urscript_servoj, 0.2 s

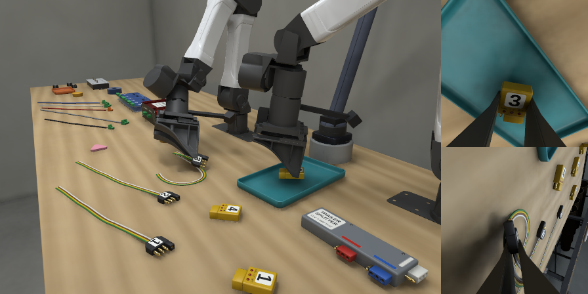R joints 7 -8 157 -11 49 41, 303 -136 30, 43 71 -56, 8 58 81, 9. L joints 64 6 118 50 92 17, 174 54 32, 8 -8 -99, 73 68 0, 31. Camera 635 476 305, -52 -78 -35, -83 56 -2
servoj([0.1208, -0.1420, 2.7399, -0.2006, 0.8552, 0.7144]) # right
rq_move(224) # right
servoj([1.1133, 0.1106, 2.0528, 0.8688, 1.6060, 0.2938]) # left
rq_move(150) # left

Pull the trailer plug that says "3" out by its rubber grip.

servoj([0.1162, -0.1390, 2.7419, -0.2024, 0.8517, 0.7104]) # right
rq_move(241) # right
servoj([1.1134, 0.1124, 2.0558, 0.8638, 1.6060, 0.2938]) # left
rq_move(166) # left
